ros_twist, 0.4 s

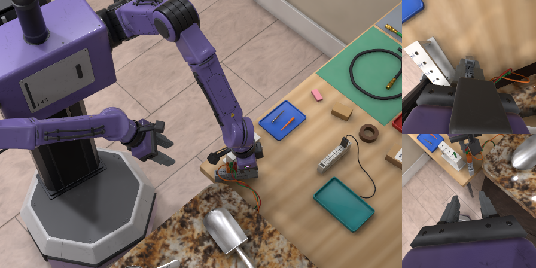R 420 156 143, 29 54 -79, 88 -47 0, 46. L 542 354 35, 11 20 -97, 88 -47 1, 19. Camera 1248 -275 1701, -45 29 -84, 56 83 -1

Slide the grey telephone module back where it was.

right_twist: {linear: {x: 0.000, y: 0.000, z: 0.000}, angular: {x: 0.00, y: 0.00, z: 0.00}}
right_gripper: {position: 0.046}
left_twist: {linear: {x: 0.055, y: 0.085, z: 0.000}, angular: {x: 0.00, y: 0.00, z: 0.16}}
left_gripper: {position: 0.008}
